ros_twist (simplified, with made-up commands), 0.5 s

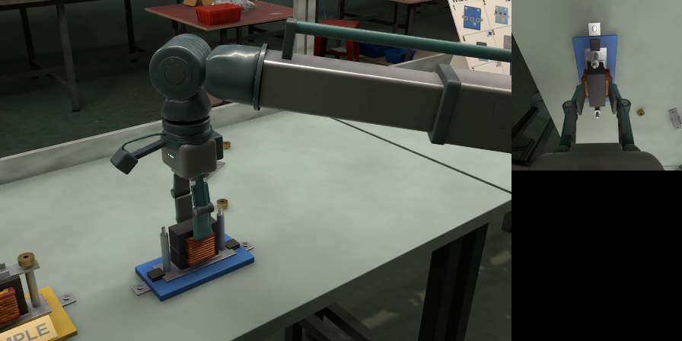R 880 -122 883, 0 0 -100, 58 -82 0, 40. Base. Camera 789 571 1303, 0 -90 -44, -100 0 0

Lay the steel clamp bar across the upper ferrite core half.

twist: {linear: {x: 0.001, y: -0.058, z: 0.070}, angular: {x: 0.00, y: 0.00, z: 0.10}}
gripper: {position: 0.040}
cmd_vel: {linear: {x: 0.000, y: 0.000}, angular: {z: 0.000}}
